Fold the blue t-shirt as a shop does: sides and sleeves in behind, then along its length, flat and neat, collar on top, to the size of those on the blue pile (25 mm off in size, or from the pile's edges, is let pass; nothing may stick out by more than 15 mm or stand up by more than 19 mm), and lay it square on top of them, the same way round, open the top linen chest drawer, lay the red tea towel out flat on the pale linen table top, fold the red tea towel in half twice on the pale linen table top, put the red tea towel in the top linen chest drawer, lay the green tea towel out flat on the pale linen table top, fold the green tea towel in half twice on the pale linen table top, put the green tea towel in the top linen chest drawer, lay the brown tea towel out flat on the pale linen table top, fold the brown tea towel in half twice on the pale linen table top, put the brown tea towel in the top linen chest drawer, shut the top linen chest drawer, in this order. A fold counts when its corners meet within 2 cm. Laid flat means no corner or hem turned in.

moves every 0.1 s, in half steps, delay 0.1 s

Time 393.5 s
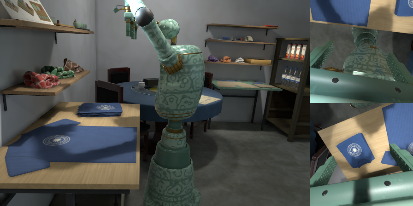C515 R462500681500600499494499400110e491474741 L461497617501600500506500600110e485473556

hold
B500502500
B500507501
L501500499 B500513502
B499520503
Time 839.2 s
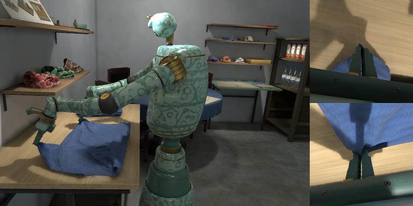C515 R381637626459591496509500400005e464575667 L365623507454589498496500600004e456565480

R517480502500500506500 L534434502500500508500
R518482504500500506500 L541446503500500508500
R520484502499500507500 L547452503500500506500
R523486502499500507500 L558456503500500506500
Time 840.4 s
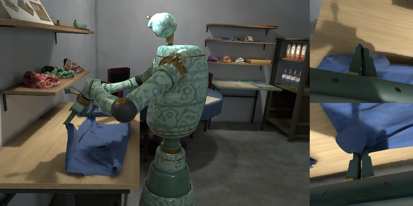C515 R396630628447584496509500400005e476574680 L404601511442582498497500600004e476563452

R527508501499500504500 L575532505
R526510502 L574540507
R524512501500500503500 L571544507500500500500
R521512501500500503500 L569546505
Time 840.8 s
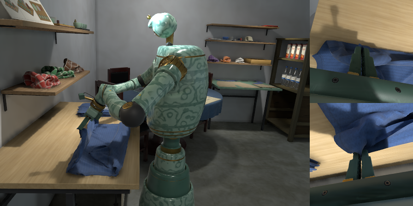C515 R401632628445583495509500400005e481575683 L419609512443582498496500600004e484567449

R518512501499500504500 L565544504
R517512502 L564546505
R516512501 L562548507
R517512500 L561554505
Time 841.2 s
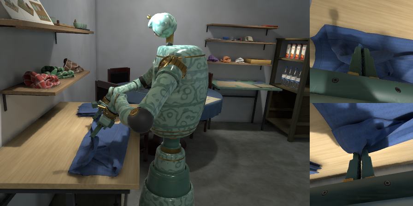C515 R405635628443582495509500400005e484576684 L433619513442582498497500600004e492571447

R514514500 L561558503e534518499
R514514500 L558558503e530516501
R513514501 L554556504e528516502
R510512501 L547550503
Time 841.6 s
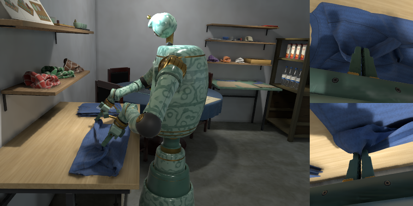C515 R408638628443582495509499400005e486577684 L445631514443582498496500600004e498575447

R510510501 L541542503
R508510500 L534534502
R506508500 L526524502
R506506500 L521518501
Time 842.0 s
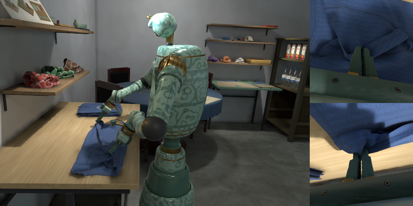C515 R409640629443582495509500400005e487578684 L452638515443582498496500600004e503577448

R504504501 L517514502
R503502500 L510508501
hold
R500500500
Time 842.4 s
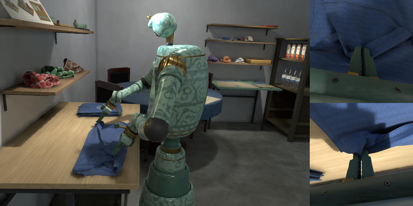C515 R410641628443582495509500400005e487578684 L454640515443582498496499600004e504578448

hold
hold
R492490500 L483482498
R476476499 L456454494
R462468500 L439436492e463474492
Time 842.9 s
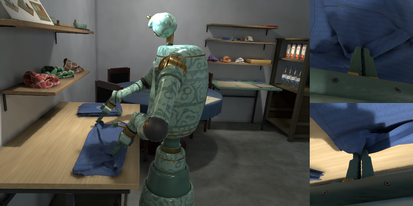C515 R407639629443582495509500400005e486577684 L450636514443582498496499600004e502577448

R460470498 L439438492e460474495
R460472498 L443446493
R459474500 L450454494
R462478500 L459464494
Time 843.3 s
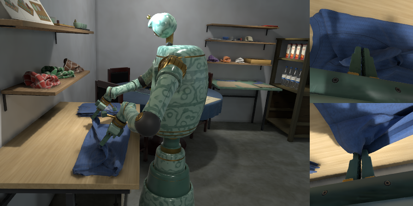C515 R398633628443582495509500400005e480576682 L438625513443582498497500600004e495572446

R466484501 L464472494
R475488501 L479484496
R486494500 L494500497
R501502501 L514520500
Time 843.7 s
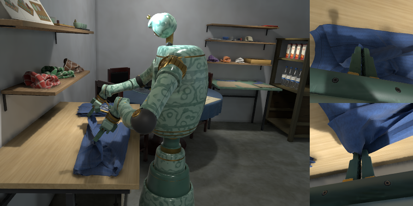C515 R393631628443582495509499400005e477575680 L433621512443582498497500600004e493570446

R516508501 L533538501
R523514499 L545550502
R524518501 L550556500
R524522501 L544552500
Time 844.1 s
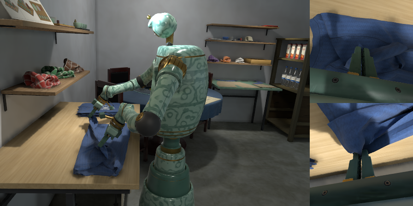C515 R397634628443582495509500400005e479576681 L441631512443582498496500600004e498574447

R521522501 L535544500e517510502
R516522501 L527534501e510508504
R513522501 L521526501e509506503
R511518500 L516518501
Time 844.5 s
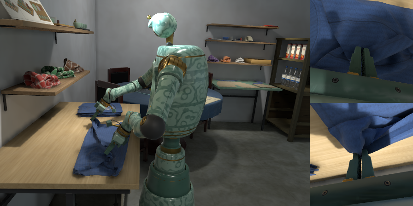C515 R400638628443582495509500400005e482578681 L447639512443582498496500600004e501576447

hold
hold
hold
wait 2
R507500501 L520500502
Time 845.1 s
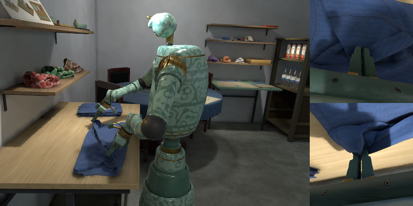C515 R401639628443582495509500400005e482578681 L448640512443582498497500600004e502576447

R514500502500500500510 L535500503500500500507
R516498501e503492508 L533500503
R513498501500500500514 L518498501499500501514
R510500498 L508500500
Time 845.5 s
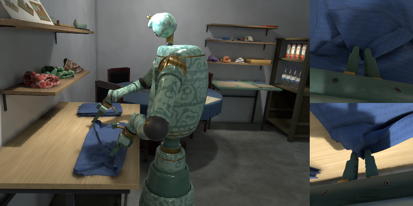C515 R403639629443582495509500400028e483577683 L454640513443582498497500600022e505577447

R511498500 L507498501499500499500
R524490501501500496500 L517490500500500494500
R537484502501500490503 L527480501500500492503
R545476502501500487500 L531472499501500490500
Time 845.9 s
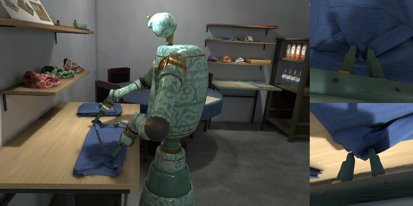C515 R407638629445583495509500400032e485576685 L456639513444583498496500600026e505576446

R545470502503498489500 L527466498500502489500
R540470502507488487500 L515466495497512486500
R530472503511476486500 L504468493493522485503
R526472505512470484500 L493470490488528483500
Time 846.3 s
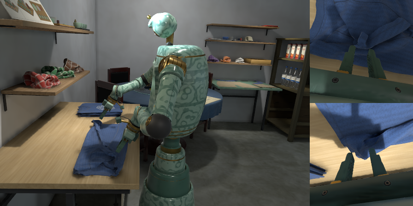C515 R416632629453588495514502401032e486571689 L461632512452588500502502600029e505571443

R523472508514468485500 L487472488488530483500
R520472511514466485500 L484472485490530485500
R519470509514466485500 L481472482490530485503
R519470512514468485500 L478470479488530483500
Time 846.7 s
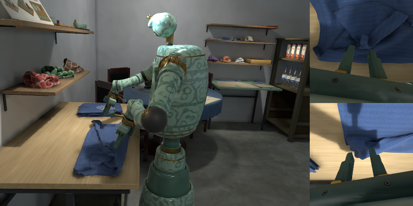C515 R421626631464593494538508408032e484565692 L458626509463593502525508597032e500564440

R517470514515468484500 L477470478488530483500
R515470514515468484500 L478472477488530483500
R515470514514468485503 L477472475488530483500
R513472512514468485500 L481472476491530483500
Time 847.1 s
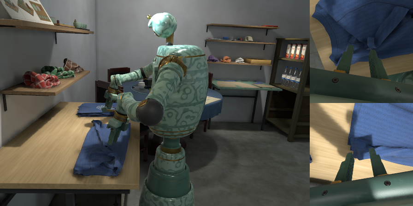C515 R424620634475597496560512421033e482560693 L453620504475597501547512587032e496557439

R512472511512468487500 L482470478491530486503
R513472510508468488500 L484470479494532489500
R513472510505470491500 L484472479497532492500
R512470508504470493500 L485470478497532494500
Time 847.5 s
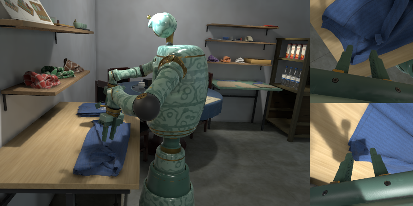C515 R427614636485599498578511438035e480556694 L449614500484599501567510573035e495552437

R510472507503472494500 L484472476497532494500
R510472507503472494500 L484472476496534493500
R509472508503470494503 L485472478496534493503
R509474508503470494500 L485472478497532494500
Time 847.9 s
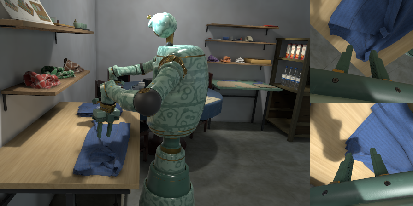C515 R429608638489599498589509456036e480553695 L446608495489599502583508555035e495549436

R509474508503472494500 L487474476497532494500
R510474507503472494500 L487474476497532494500
R509474505504470493500 L487474476497532494500
R509476505504470493500 L488474475497532494500
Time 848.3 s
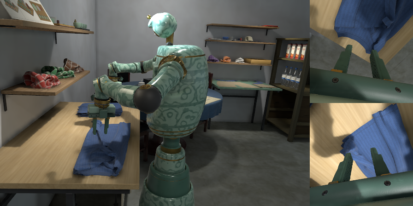C515 R431602639494600498597505477038e480550696 L443602490494600502594505533038e495546436

R506476506503472494503 L489476476497532494500
R504476507503472494500 L491476475497532494503
R504478507504472496500 L492478476497530494500
R503486503503482497500 L494486486498520496500
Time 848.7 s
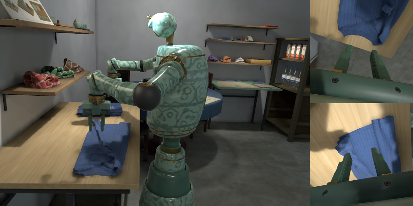C515 R432597640499600499600501498041e479548696 L441597485499600501600501509041e495544435

hold
L500498500
hold
hold
hold
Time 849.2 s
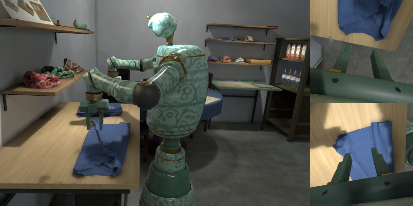C515 R432596641500600500600500504041e479547695 L440596483500600500600500503041e494544436

R477524498
R453548494500500500503
R440560493
R440560493
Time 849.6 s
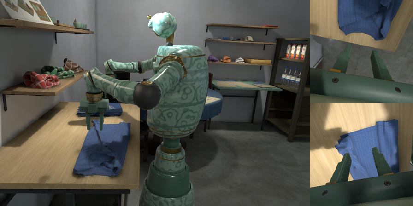C515 R424604640501600500600499504044e474553691 L440596483500600500600500504041e494544436

R440558493
R442556492500500503504
R440558493
R440558493
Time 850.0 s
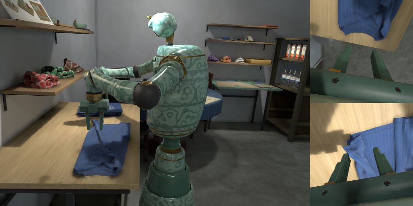C515 R412617638501600500600499504048e468561683 L440596483500600500600500504041e494544436

R440558493
R445554494
R467534497
R487512499500500503503
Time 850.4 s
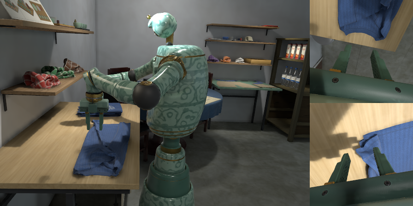C515 R401627637501600500600499504048e463566674 L440596483500600500600500504041e494544436

hold
hold
hold
hold
hold
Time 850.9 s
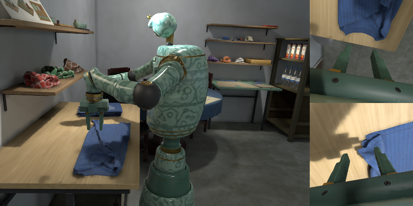C515 R401627637500600500600500504051e463566674 L440596483500600500600500504041e494544436

R498524493500500500495
R497550486500500500491
R495558485
R497554486500500500496
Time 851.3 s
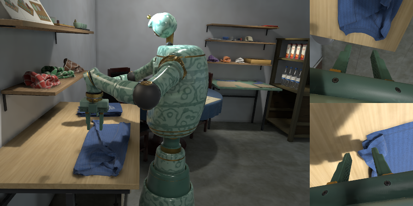C515 R400636635500600500600500504042e462570670 L440596483500600500600500504041e494544436

R498546490
R500538494
R500532497
R500526500
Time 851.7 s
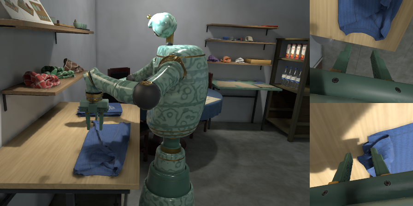C515 R400644633501600500600499504038e462574666 L440596483500600500600500504041e494544436

R500520500
R501516499
R501510501
hold
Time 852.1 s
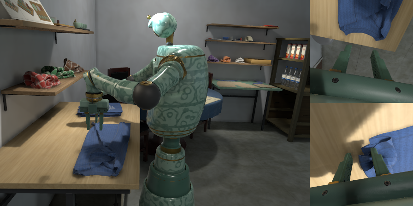C515 R400648633500600500600500504038e462575664 L440596483500600500600500504041e494544436

hold
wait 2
R501502501500500500495
hold
R500502500
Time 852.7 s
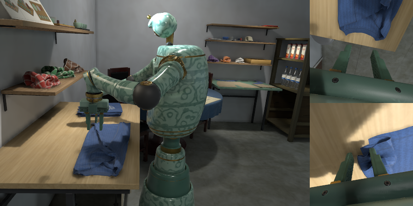C515 R400648633501600500600499504033e462575664 L440596483500600500600500504041e494544436

hold
R500504500500500500496
R501504501
R501504501500500503495
L500500500
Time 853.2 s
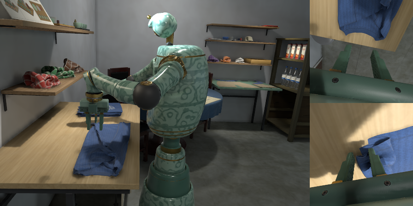C515 R400648633501600500600499504024e462575665 L440596483500600500600500504041e494544436

R501504501500502500497
hold
R500504500500500500497
hold
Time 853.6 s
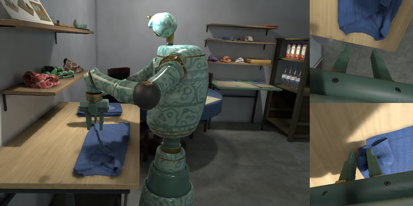C515 R400648633501600500600499503019e462575664 L440596483500600500600500504041e494544436

R500504500501500501496
hold
R500504500499500501497
hold
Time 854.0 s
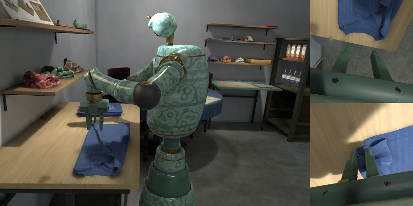C515 R400648633501600500600499503013e463575665 L440596483500600500600500504041e494544436

hold
hold
R501506501501500501497
hold
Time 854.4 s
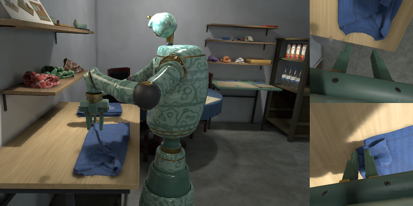C515 R400648633501600500600499503010e463575665 L440596483500600500600500504041e494544436

R501504501500500500495
R500506500500500500495
hold
hold
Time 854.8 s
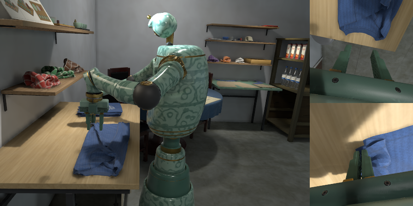C515 R400648633500600500600500503004e463575665 L440596483500600500600500504041e494544436

hold
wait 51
R500490503
R497474503
R493462504
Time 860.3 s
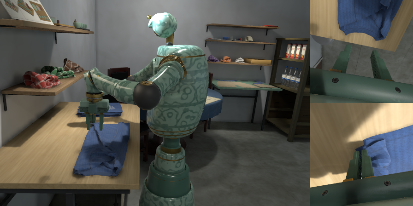C515 R400646634500600500600500504004e463574666 L440596483500600500600500504041e494544436

R494458503
R496458504
R496458504
R496458504
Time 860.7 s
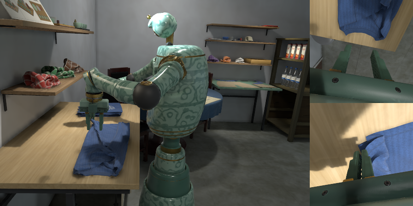C515 R399638634500600500600500503004e462571668 L440596483500600500600500504041e494544436

R496458504
R497456506
R497456506
R496456507
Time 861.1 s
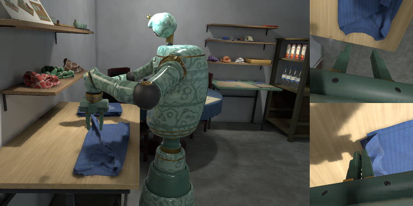C515 R398629635500600500600500503004e461567671 L440596483500600500600500504041e494544436

R496460507
R497474506
hold
hold
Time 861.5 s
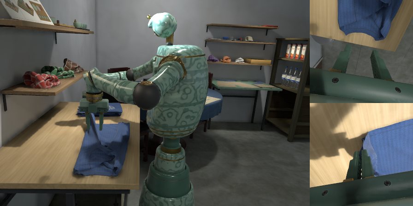C515 R397622636500600500600500503004e460564672 L440596483500600500600500504041e494544436

hold
hold
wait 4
R486512500
R472526504
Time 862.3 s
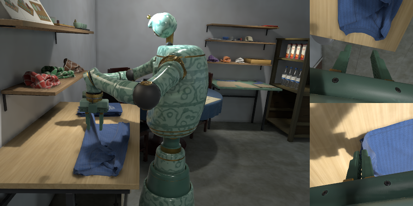C515 R396623636500600500600500503004e460565671 L440596483500600500600500504041e494544436

R473526505
R485518505500500503500
R499508504499500513500
R511500505499500524500
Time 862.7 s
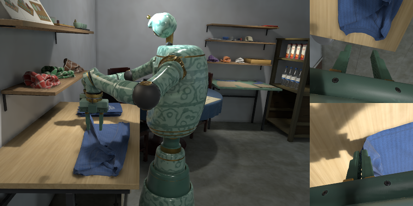C515 R392627637497600500600503503004e459566669 L440596483500600500600500504041e494544436

R523496505499500527500
R531496502498500528500
R537502502499500530500
R541508503499500530500
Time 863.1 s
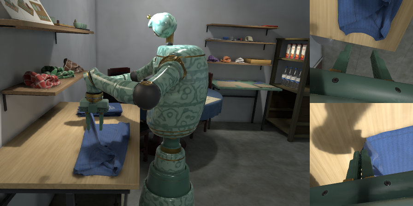C515 R398627638476597499597524503004e470568680 L440596483500600500600500504041e494544436

R542516502498500531500
R542520502498500531500
R541524503499500527500
R538528503499500524500
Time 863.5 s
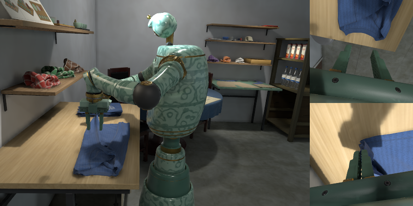C515 R407631639456590499590544503004e483570688 L440596483500600500600500504041e494544436

R533532501498500523500
R530532501498500523500
R524528501499500518500
R518524501500500511500
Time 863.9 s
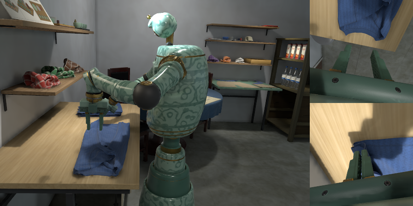C515 R413638639442582498582558503004e492573691 L440596483500600500600500504041e494544436

R514522500500500508500
R513522501499500507500
R510520501499500507500
R507516501500500508500
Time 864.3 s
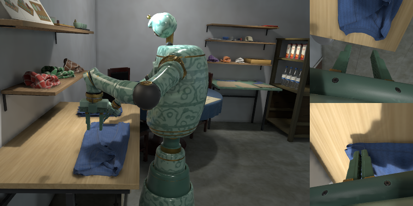C515 R416643639438578498578562503004e496575690 L440596483500600500600500504041e494544436

R503510500
hold
hold
hold
R503496500500500500505
